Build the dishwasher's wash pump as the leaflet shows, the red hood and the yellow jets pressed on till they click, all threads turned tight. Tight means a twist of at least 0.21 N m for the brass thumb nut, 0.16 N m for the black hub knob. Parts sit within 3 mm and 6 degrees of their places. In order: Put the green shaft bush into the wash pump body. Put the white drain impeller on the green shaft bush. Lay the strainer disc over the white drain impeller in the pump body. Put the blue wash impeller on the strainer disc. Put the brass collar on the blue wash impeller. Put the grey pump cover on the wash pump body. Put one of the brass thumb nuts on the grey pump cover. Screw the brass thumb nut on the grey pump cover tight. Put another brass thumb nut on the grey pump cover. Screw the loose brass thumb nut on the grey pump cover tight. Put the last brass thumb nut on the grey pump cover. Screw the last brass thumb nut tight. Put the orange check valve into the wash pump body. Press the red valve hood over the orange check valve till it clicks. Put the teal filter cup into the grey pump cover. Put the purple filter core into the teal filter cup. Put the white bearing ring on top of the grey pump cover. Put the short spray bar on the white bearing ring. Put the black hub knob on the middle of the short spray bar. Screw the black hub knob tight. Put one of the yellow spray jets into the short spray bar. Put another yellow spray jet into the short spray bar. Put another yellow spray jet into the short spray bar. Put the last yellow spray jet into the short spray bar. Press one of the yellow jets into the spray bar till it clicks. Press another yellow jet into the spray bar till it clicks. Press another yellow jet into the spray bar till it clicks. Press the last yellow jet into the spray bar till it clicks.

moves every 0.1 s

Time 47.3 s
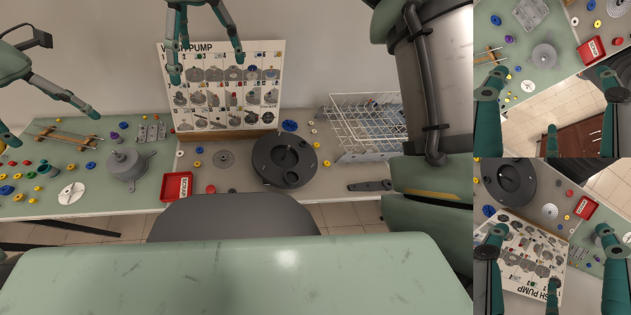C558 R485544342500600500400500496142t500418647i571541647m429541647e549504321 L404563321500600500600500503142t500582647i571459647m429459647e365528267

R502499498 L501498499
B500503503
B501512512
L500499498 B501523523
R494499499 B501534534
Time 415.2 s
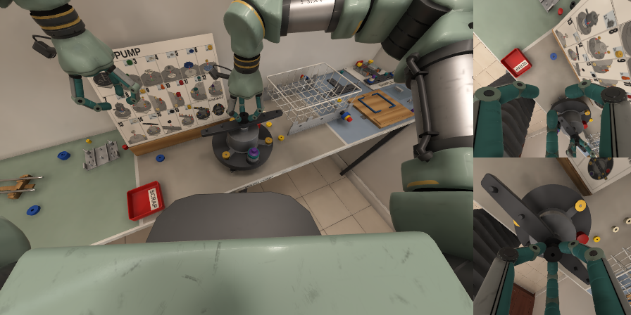C558 R509589349500600500581500559025t500480646i518510646m482511646e576522328 L430568338501600500466500594044t500530632i526485632m474485632e379524291

R501500499500521500500
R501500499500514500500
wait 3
R501498499
hold
hold
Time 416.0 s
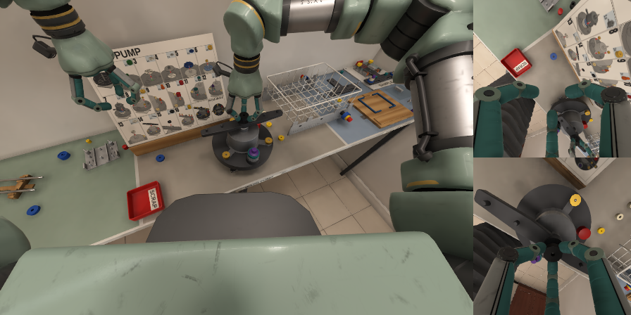C558 R509589349500600500589500546025t500480646i518510646m482511646e576523328 L430568338501600500466500594044t500530632i526485632m474485632e379524291

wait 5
R501499499t500508497i488493494m511494495
Rt500502499i496498499m503498499
Rt500499500i501500500m499500500
Rt500498500i502501500m498501500
Rt500497500i503502500m497502500
Rt500496500i504502500m497502500
Rt500494500i504503500m495503500
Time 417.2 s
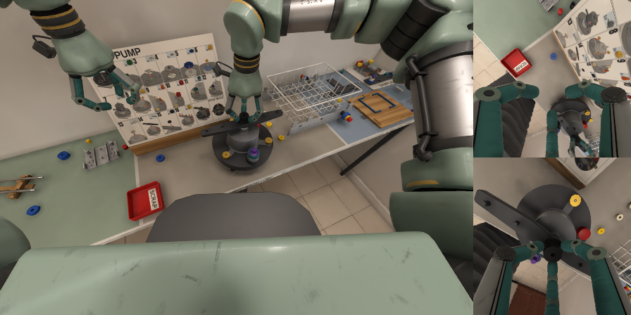C558 R509589349500600500589500546033t500476646i522512647m479513646e576523328 L430568338501600500466500594044t500530632i526485632m474485632e379524291

Ri503502500m496502500
hold
Rm499500500
R501499497t500499500
R501499493
R503500489
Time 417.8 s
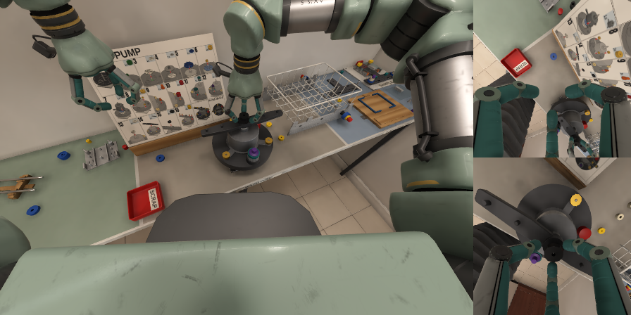C558 R509589348500600500589500546042t500471646i525514647m475515646e576523328 L430568338501600500466500594044t500530632i526485632m474485632e379524291

R510500488
R515499487
R516499483
R511499477
R501499474i493498498
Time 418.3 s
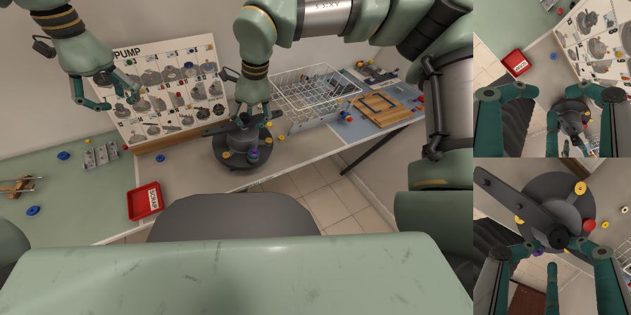C558 R514590343500600501589500546046t500471646i530517648m475515646e582523326 L430568338501600500466500594044t500530632i526485632m474485632e379524291

R490499475i493496498
R479499484i494494498
R474500495i497494499
R475500508i500495500
R482500517i505497501
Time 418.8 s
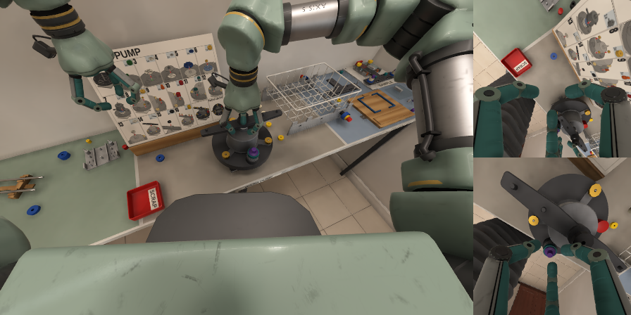C558 R506589338500600500589500546037t500471646i516514644m475515646e575522328 L430568338501600500466500594044t500530632i526485632m474485632e379524292

R494501523i508499502
R505501523i511500503
R515500517i510503503
R521499509i507503502
R523498500i504504501
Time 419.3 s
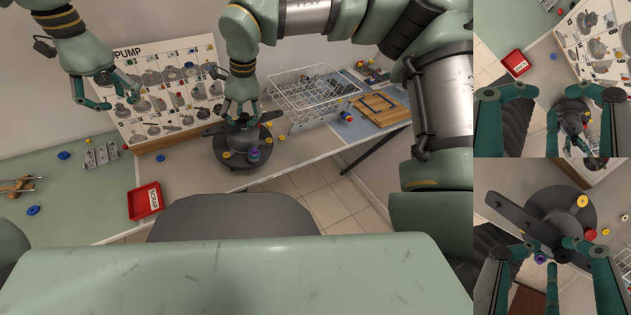C558 R508590346500600500589500546043t500471646i529511647m475515646e576523328 L430568338501600500466500594044t500530632i526485632m474485632e380524291

R521499492
R517499484
R511499478i494501499
R500499474i491500499
R490499475i488499498
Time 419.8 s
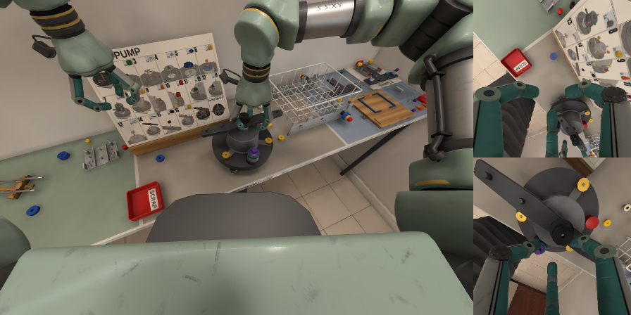C558 R514590340500600500589500546049t500471646i534519648m475515646e582522326 L430568338501600500466500594044t500530632i526485632m474485632e379524291

R479499483i488495498
R473499493i491493498
R474499507i496491498
R481500517i502493500
R493501523i506496501
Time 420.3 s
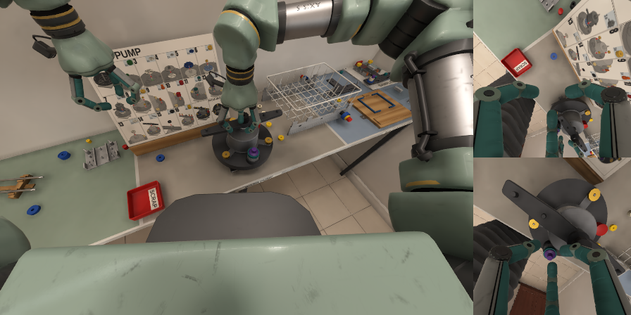C558 R505589339500600500589500546037t500471646i515514643m475515646e574522329 L430568338501600500466500594044t500530632i526485632m474485632e379524292

R505501523i509499503
R515501517i510503503
R521500510i510506504
R523500501i508507503
R522499493i503510502 L502498498
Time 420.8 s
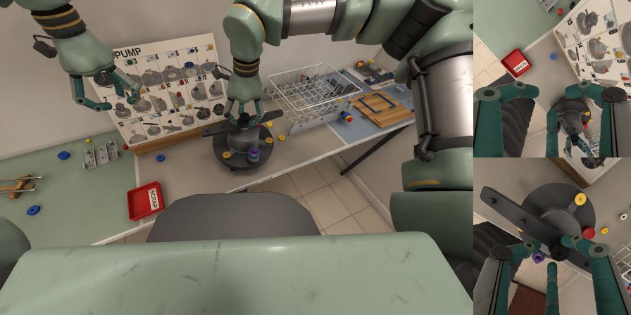C558 R509590346500600500589500546043t500471646i529508646m475515646e578523327 L430568338501600500466500594044t500530632i526485632m474485632e380524291

R518499484i497508501
R511499477i494506500
R500499474i492501499
R489499477i493498498
R480499486
